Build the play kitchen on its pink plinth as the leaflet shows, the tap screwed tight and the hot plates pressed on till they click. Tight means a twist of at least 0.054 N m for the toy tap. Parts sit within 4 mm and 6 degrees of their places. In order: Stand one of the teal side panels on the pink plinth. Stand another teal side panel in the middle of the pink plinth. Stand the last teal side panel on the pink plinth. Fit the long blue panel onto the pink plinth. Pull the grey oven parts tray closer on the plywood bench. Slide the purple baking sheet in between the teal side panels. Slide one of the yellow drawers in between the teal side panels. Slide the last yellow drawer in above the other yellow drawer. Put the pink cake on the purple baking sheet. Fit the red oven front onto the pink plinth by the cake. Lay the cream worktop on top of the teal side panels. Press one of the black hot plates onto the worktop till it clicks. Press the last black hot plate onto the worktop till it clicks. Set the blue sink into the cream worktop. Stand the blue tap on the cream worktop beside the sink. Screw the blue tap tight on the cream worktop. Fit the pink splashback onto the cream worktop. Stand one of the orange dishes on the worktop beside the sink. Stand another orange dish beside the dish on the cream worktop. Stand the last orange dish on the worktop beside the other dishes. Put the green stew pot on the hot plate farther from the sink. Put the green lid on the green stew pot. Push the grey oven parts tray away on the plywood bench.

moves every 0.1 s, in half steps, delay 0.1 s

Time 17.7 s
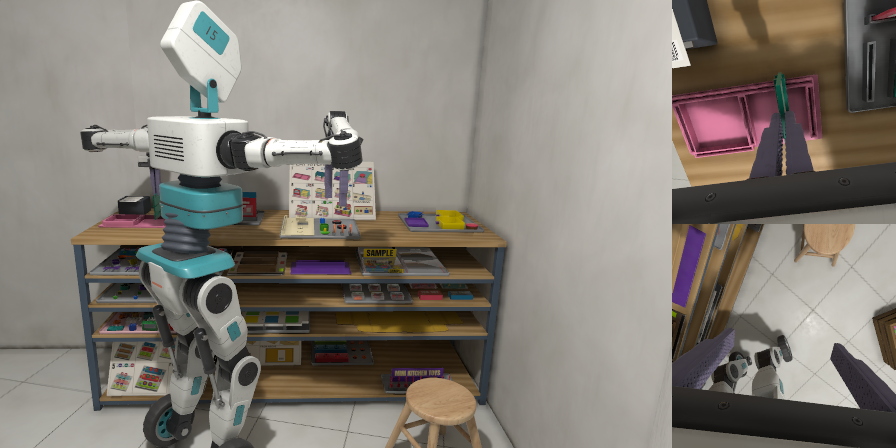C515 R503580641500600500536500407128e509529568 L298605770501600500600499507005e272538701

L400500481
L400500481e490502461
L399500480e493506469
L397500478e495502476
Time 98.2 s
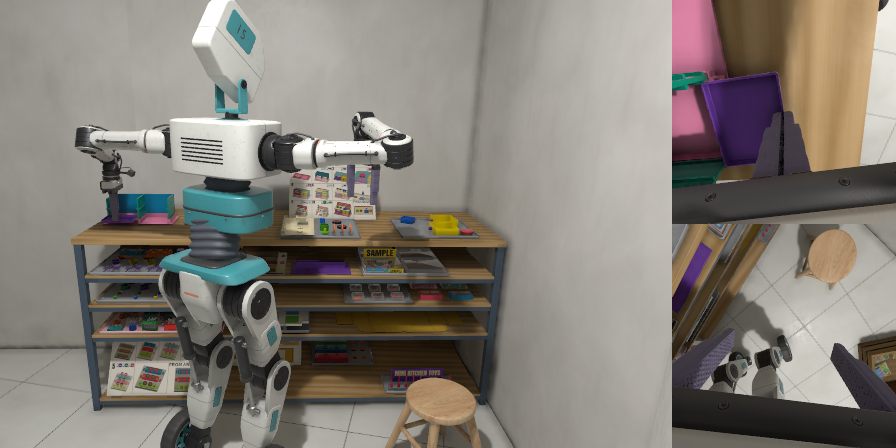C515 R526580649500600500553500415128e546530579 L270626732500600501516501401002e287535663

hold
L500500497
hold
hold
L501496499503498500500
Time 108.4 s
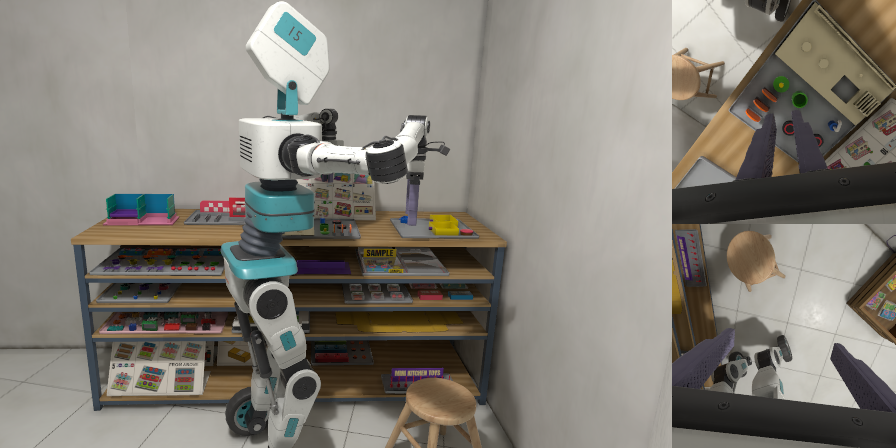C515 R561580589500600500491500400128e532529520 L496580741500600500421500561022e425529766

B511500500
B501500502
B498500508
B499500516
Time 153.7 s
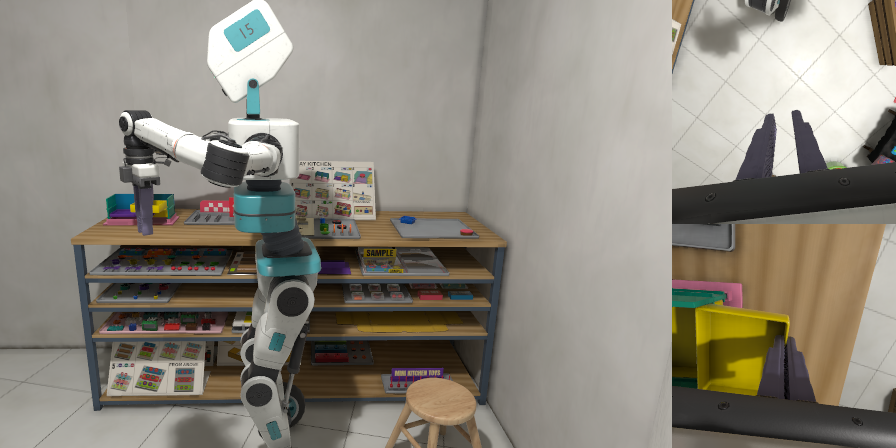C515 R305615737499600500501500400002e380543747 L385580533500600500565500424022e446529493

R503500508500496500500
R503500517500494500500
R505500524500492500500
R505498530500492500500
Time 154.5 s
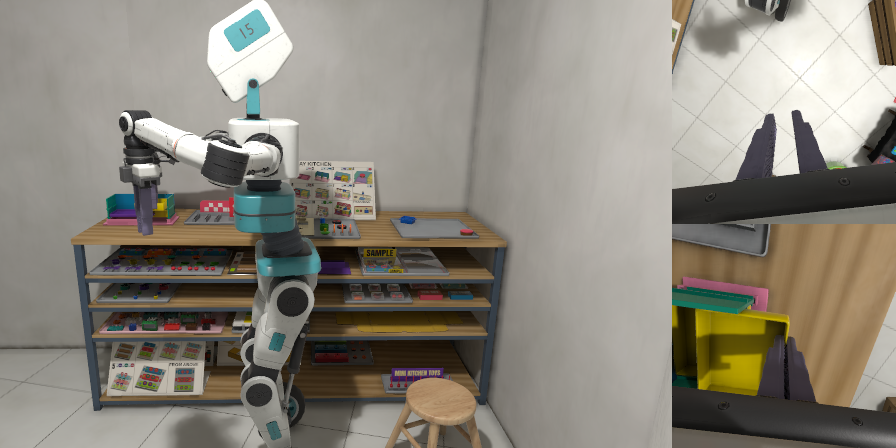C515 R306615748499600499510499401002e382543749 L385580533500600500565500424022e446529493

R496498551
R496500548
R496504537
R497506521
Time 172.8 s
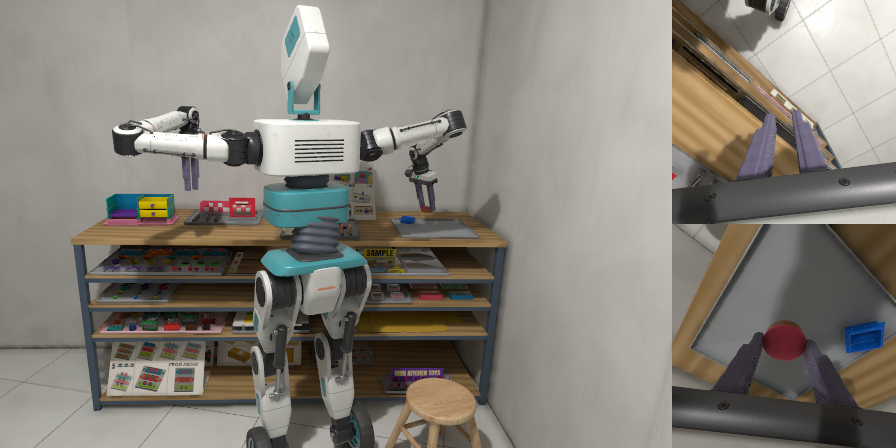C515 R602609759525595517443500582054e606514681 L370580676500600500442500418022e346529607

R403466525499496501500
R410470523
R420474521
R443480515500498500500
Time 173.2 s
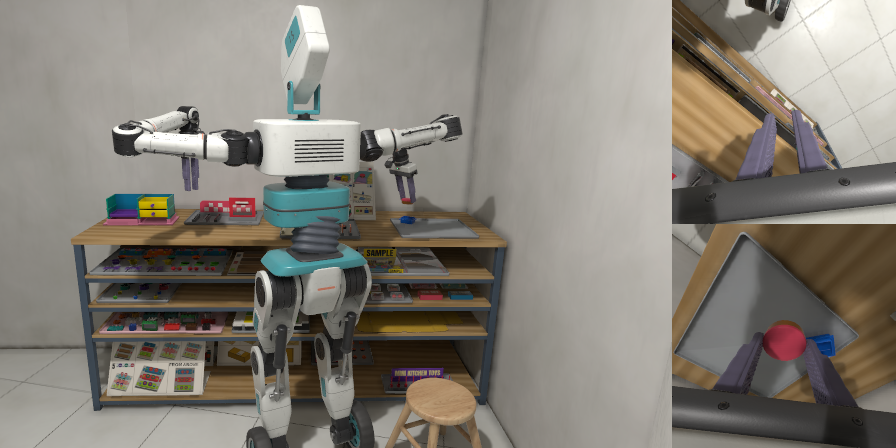C515 R581602763525595517442500581054e605519689 L370580676500600500442500418022e346529607

R465488508
R483494503
hold
hold
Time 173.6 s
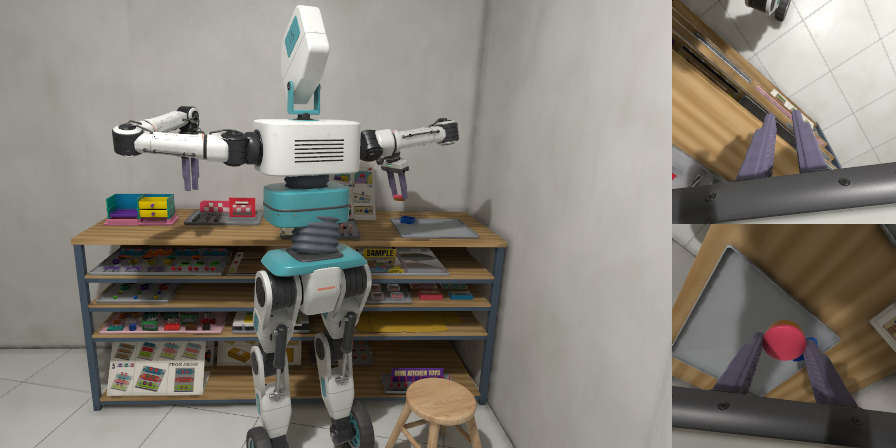C515 R574599765525595518441500581054e604523695 L370580676500600500442500418022e346529607

hold
B500500502
B500500508
B500500517
B500500526
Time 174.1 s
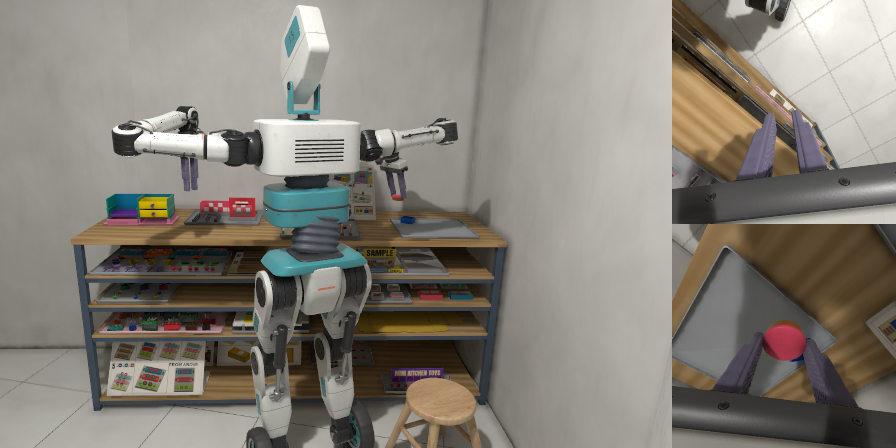C515 R572600766524595518440500580054e604523696 L369580674500600500444500417022e347529605

R497500500 L499500499 B500500534
B500500542
B500500549
R499500501 B500500556
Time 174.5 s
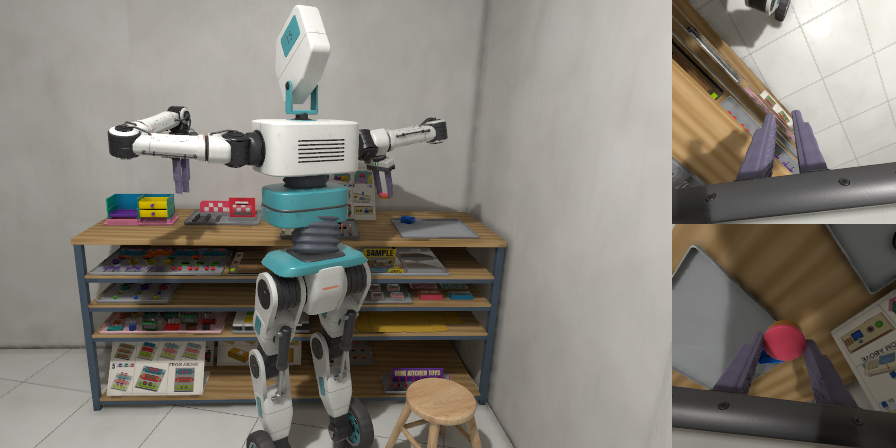C515 R556600776522595521431500572054e597523708 L365580661500600500454500411022e350529592

L500500497 B500500562
B500500567
B500500571
B500500575
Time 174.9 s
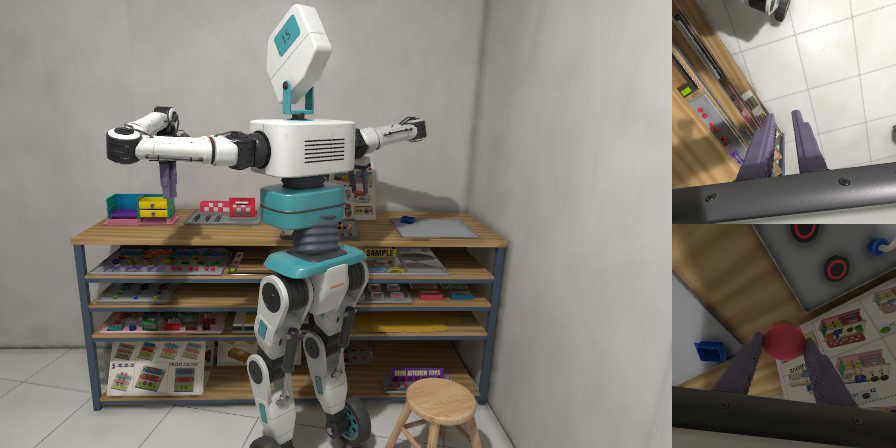C515 R527600787518595524418500557054e580523729 L362580637500600500472500404022e361529567

R499500499501498501500 B500500578
B500500580
B500500580
B500500580
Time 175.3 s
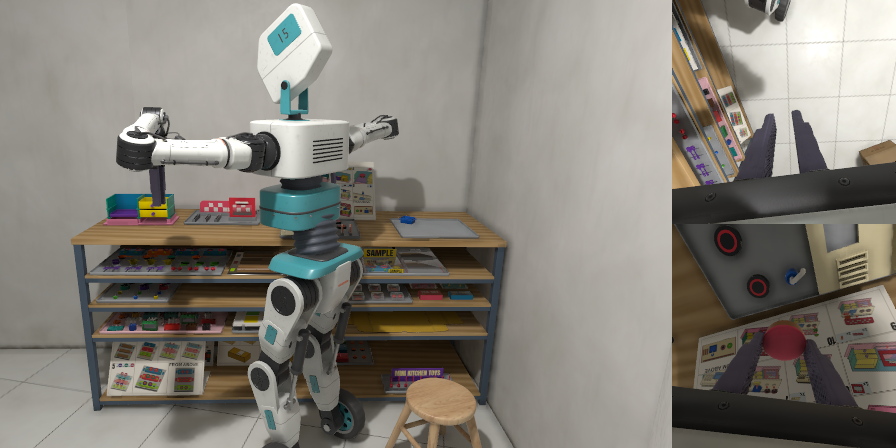C515 R488600793510595528406500535054e555523749 L365580608500600500496500400022e380529540

R499500501 B500500578
B500500576
B500500573
B500500569
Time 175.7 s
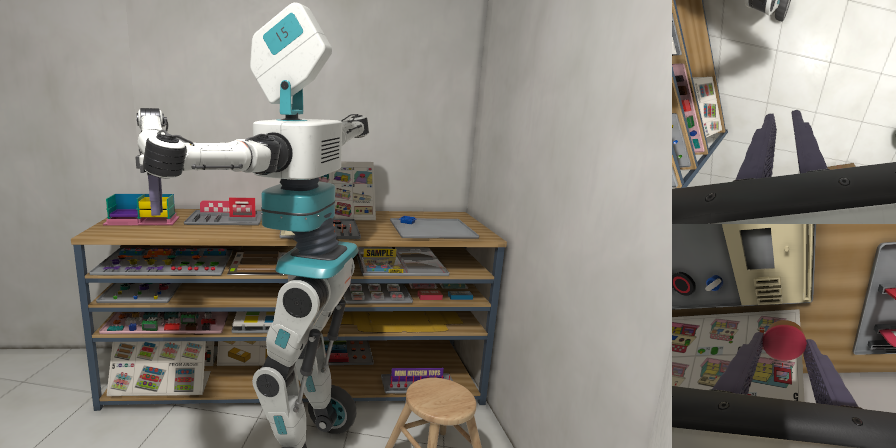C515 R449600790503595530401500512054e525523763 L375580580500600500520500402022e406529518

B500500564
R503500500 B500500558
B500500551
B500500544
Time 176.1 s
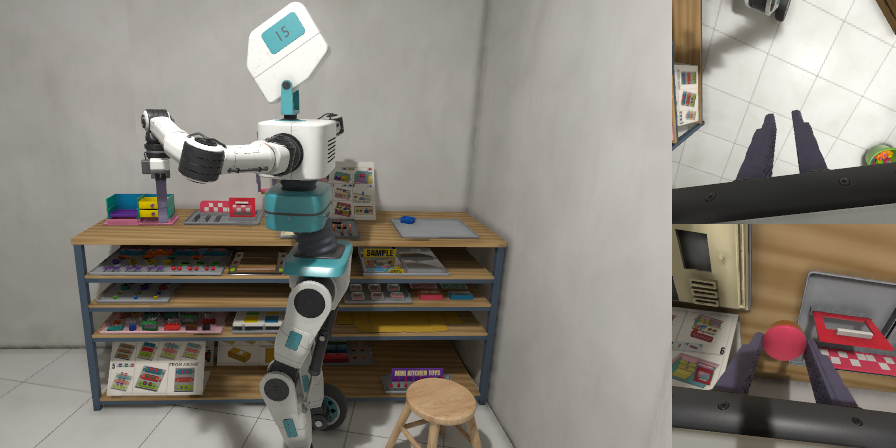C515 R420600781498595530400500492054e498523769 L387580561500600500538500408022e430529505

L499500501 B500500537
B500500529
R501500501 B500500520
B500500511
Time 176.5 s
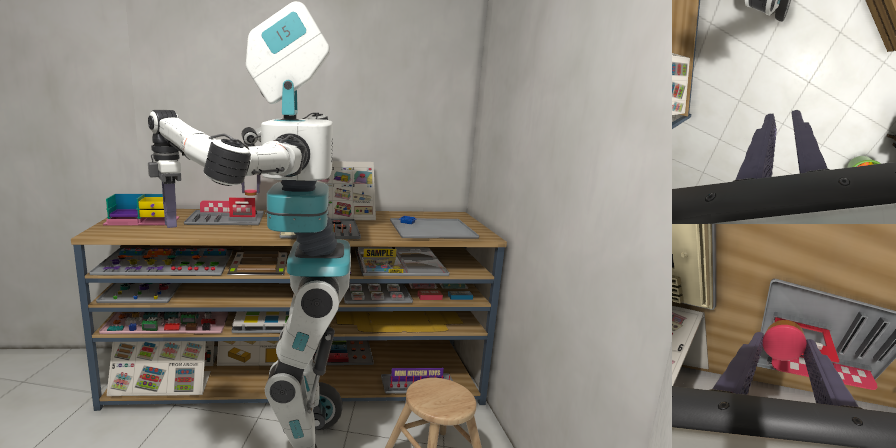C515 R405600773494595530402500482054e482523770 L395580551500600500548500412022e446529500

R501500501500502500500 L499500501 B502500504
B508500500
B519500499
B530500500
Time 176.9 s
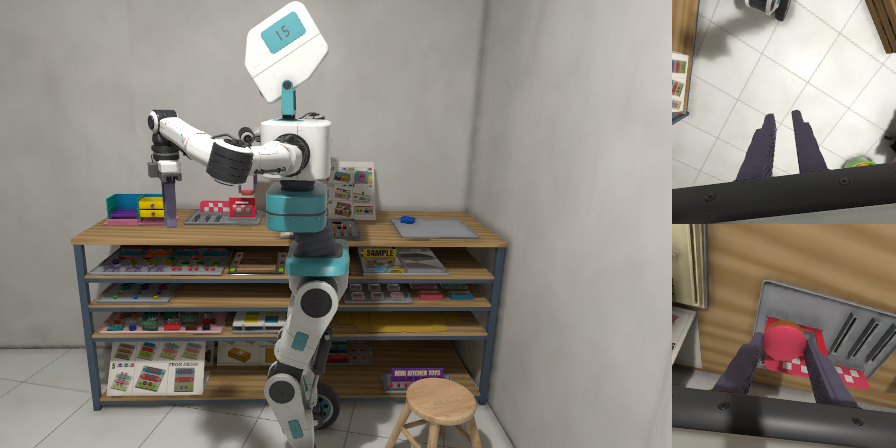C515 R402599773494595530402499482054e478523770 L393580550500600500549500413022e447529499

B541500500
B549500500
B556500500
B561500500
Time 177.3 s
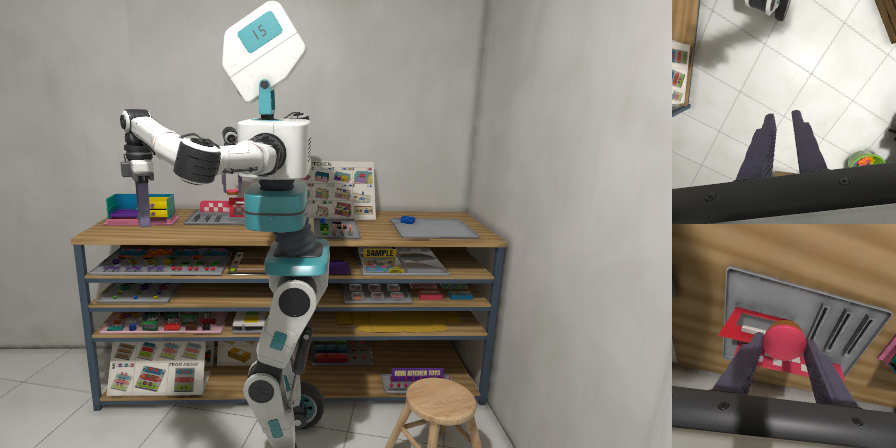C515 R383600773494595530402500482054e462523770 L374580550500600500549500413022e429529499

B564500500
B564500500
B564500499
B561500499
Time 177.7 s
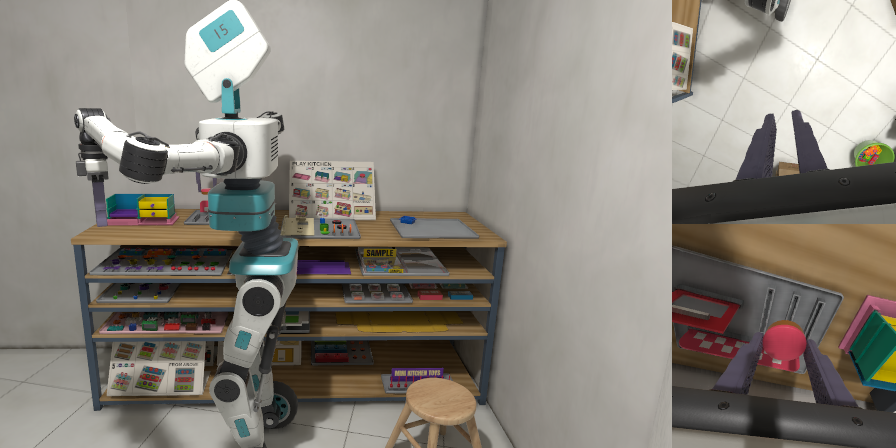C515 R354600773494595530402500482054e434523770 L345580550500600500549500413022e401529499

B556500500
B550500500
B542500500
B532500500
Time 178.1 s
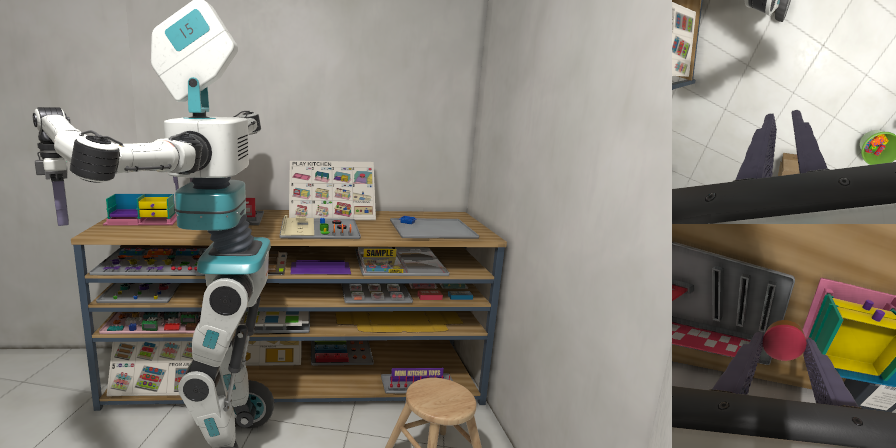C515 R330600773495595530402500482054e408523769 L321580550500600500549500413022e376529499

B522500500
B511500500
hold
hold
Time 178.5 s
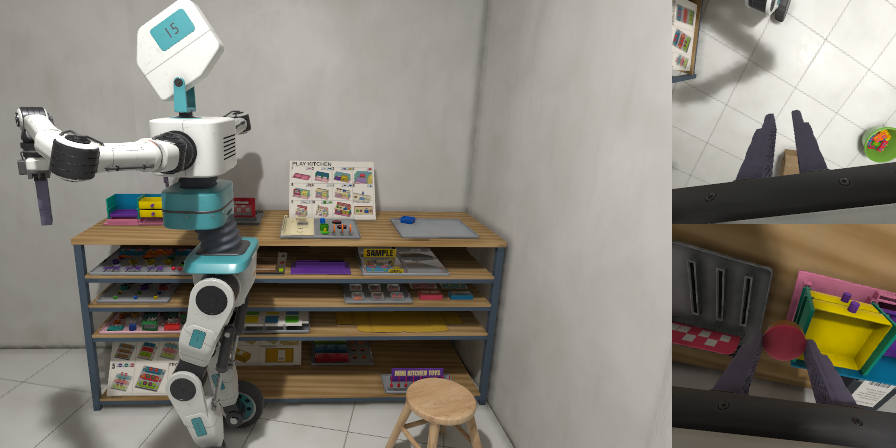C515 R321600773495595530402500482054e398523769 L312580550500600500549500413022e365529499

R490500502 B500500500
R472500501500498500500
R448502503500494500500
R427500508500492500500
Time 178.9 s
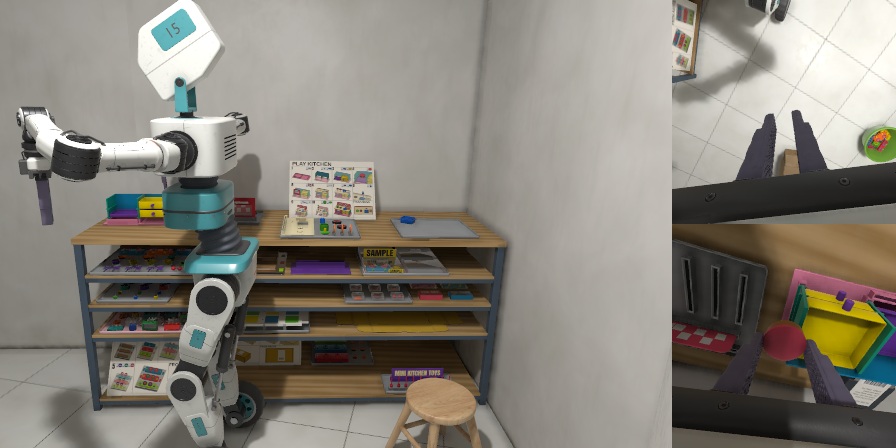C515 R317600773494595529402500481054e395525770 L313580550500600500549500413022e365529499

R410500509500490500500
R400500508501488501500
R397500508503488500500
R397498511503488503500
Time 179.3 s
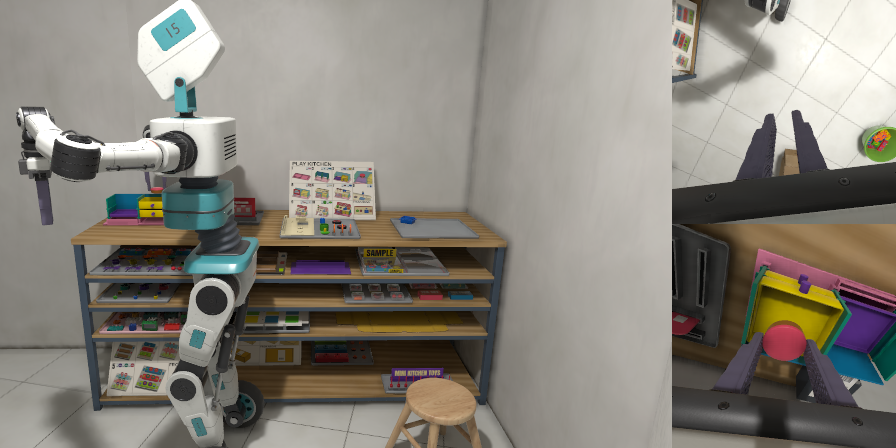C515 R297600774492596528404500473054e379537770 L313580550500600500549500413022e365529499

R396500509503490503500
R398500509501490501500
R404498509501488501500
R418500509503490503500
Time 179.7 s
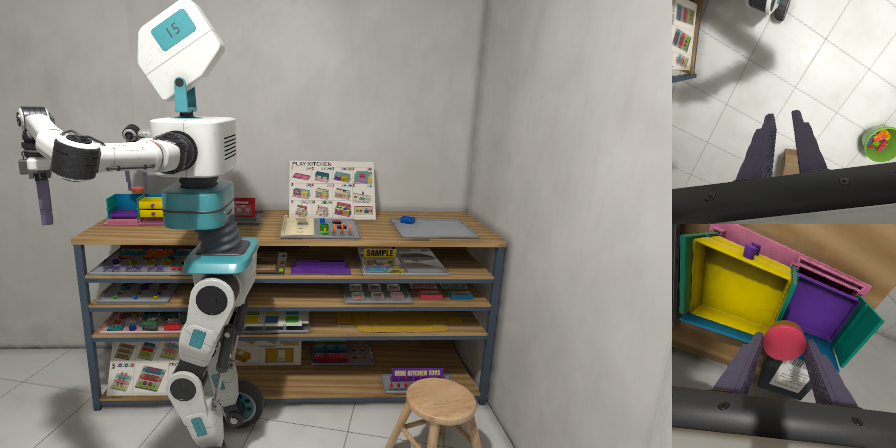C515 R275600775491596527406501465054e357548764 L313580550500600500549500413022e365529499

R445506506504494504500
R473512505
R490508505
hold
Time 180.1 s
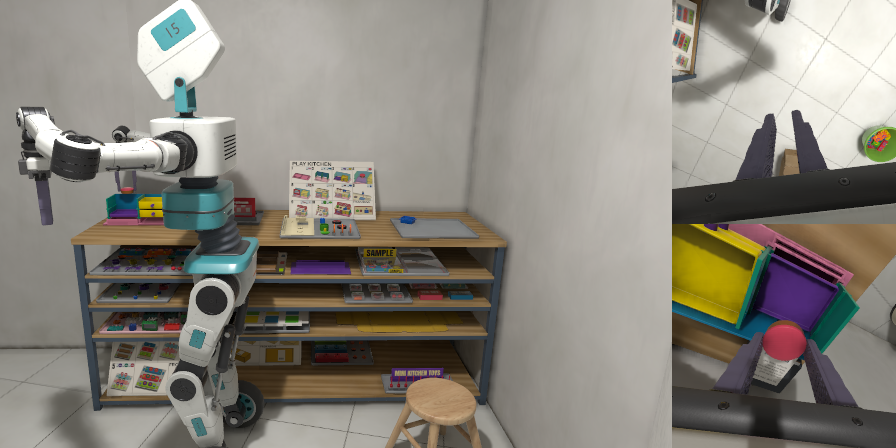C515 R265602776488595528408500462054e347550758 L313580550500600500549500413022e365529499

hold
R500500500
R500500497
R501500487499498499500
R503506479
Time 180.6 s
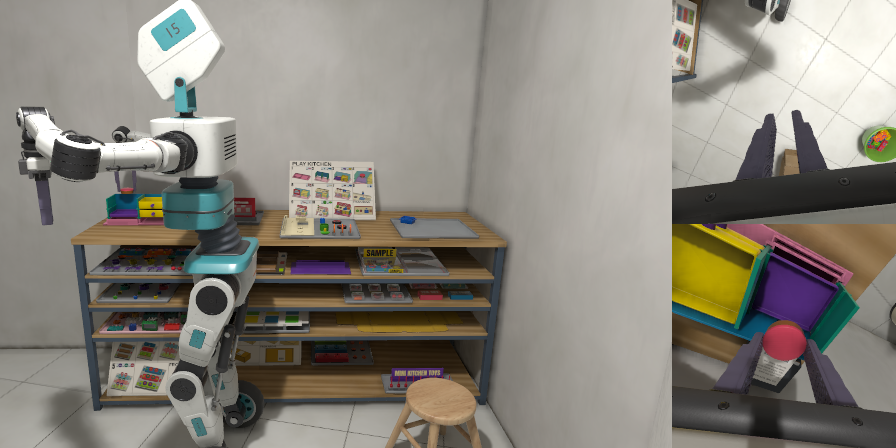C515 R265602775488595528408500461054e347550758 L313580550500600500549500413022e365529499

R503526476
R502548477500498500500
R501564487
R501568496
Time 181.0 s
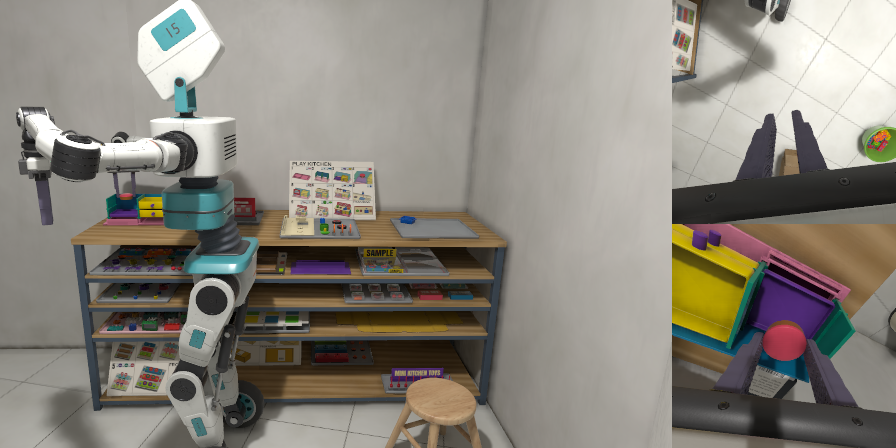C515 R265609770488595528408500460054e348553758 L313580550500600500549500413022e365529499

R500554500
R500532500
R500514500
R500504500
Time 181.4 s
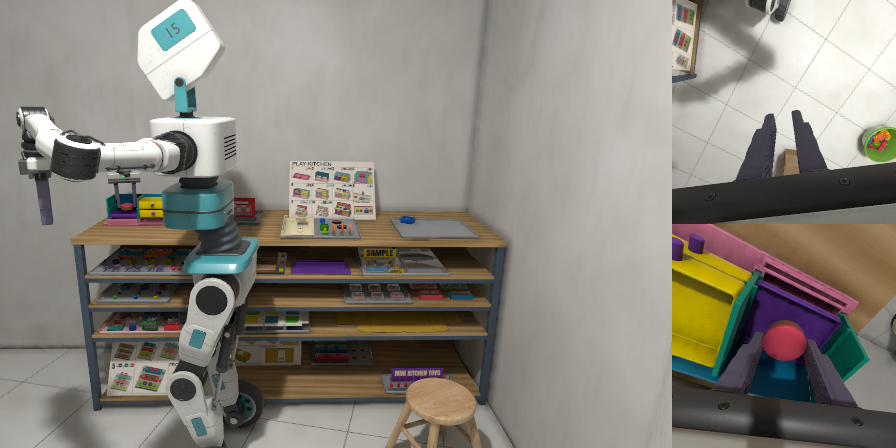C515 R265620770488595528408500460054e349556757 L313580550500600500549500413022e365529499

hold
hold
R499506501
R497514500
R499518499
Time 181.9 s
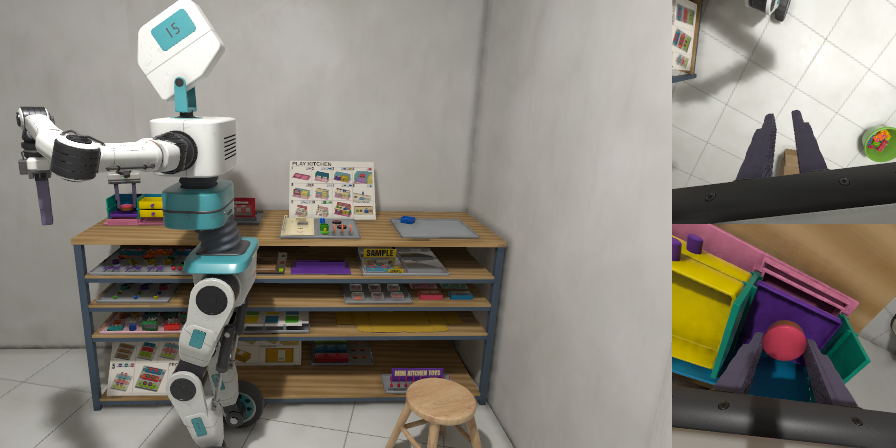C515 R265620771488595528408500460054e348557757 L313580550500600500549500413022e365529499

R499518499
R500516500
R500512500
hold
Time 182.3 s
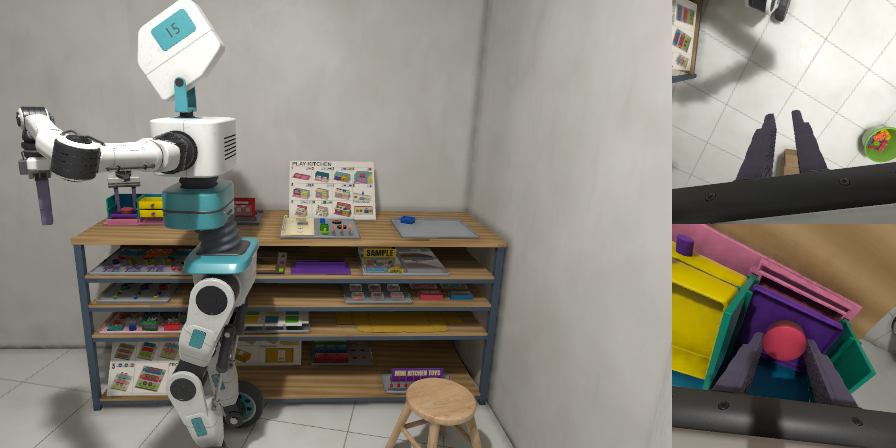C515 R265624770488595528408500460054e348558756 L313580550500600500549500413022e365529499

hold
hold
R500500500500500500516
hold
hold
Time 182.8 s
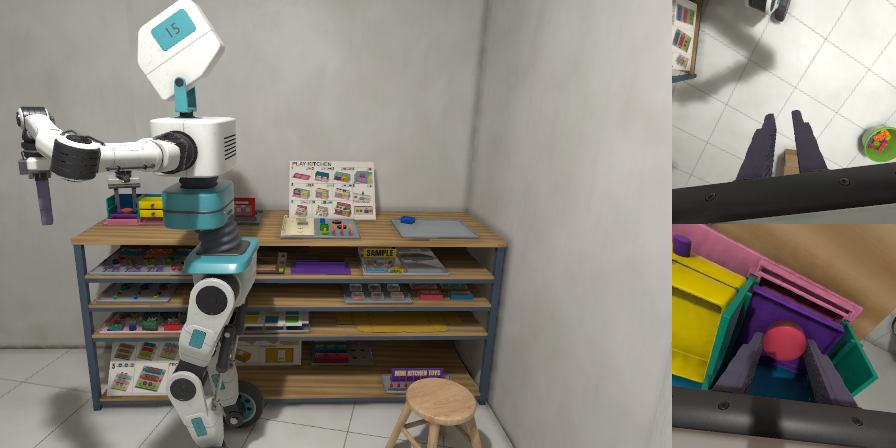C515 R265625770488595528408500460058e348558756 L313580550500600500549500413022e365529499

hold
R500492500
R500480500e500486506
R500458500
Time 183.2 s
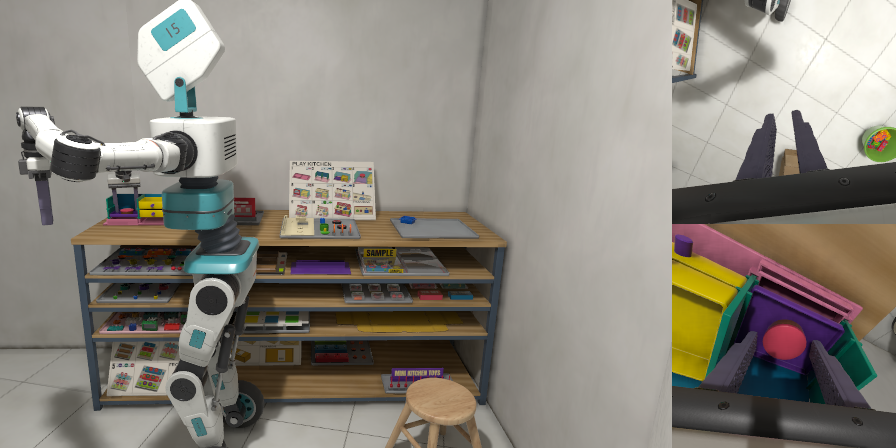C515 R265624770488595528408500460070e348558756 L313580550500600500549500413022e365529499

R500432500
R500416497500496500500
R500416492499488499500
R499434480499480499500
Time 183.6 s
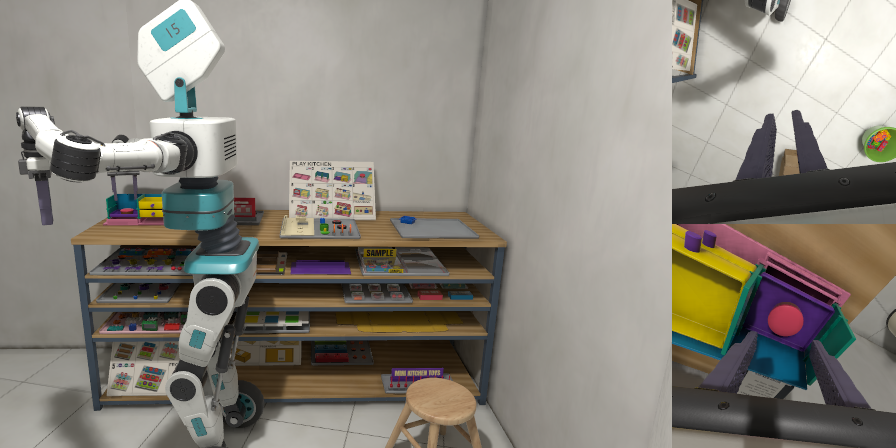C515 R265608770487595527410500457070e348553758 L313580550500600500549500413022e365529499

R498460473499470499500
R498480470497466497500
R496490469497464497500
R497494468497464497500
